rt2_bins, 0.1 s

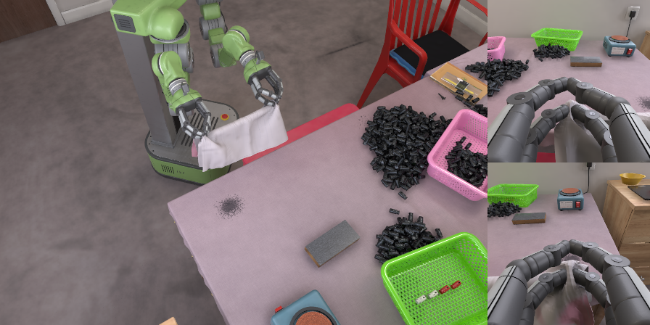R 288 -498 197, 66 -66 -34, -71 -71 0, 0, tips 18 -3 146, 18 5 148, -18 8 145, -18 -7 144. L 472 -299 196, 71 -65 -27, -68 -74 -1, 0, tips 18 3 147, 18 -6 148, -18 -5 148, -18 10 148. Camera 583 -1133 1087, -14 53 -84, 97 26 0

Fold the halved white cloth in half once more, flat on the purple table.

0 128 128 128 128 128 128 255 128 128 128 128 128 128 128 128 128 128 128 128 128 128 128 128 128 128 255 128 128 128 128 128 128 128 128 128 128 128 128
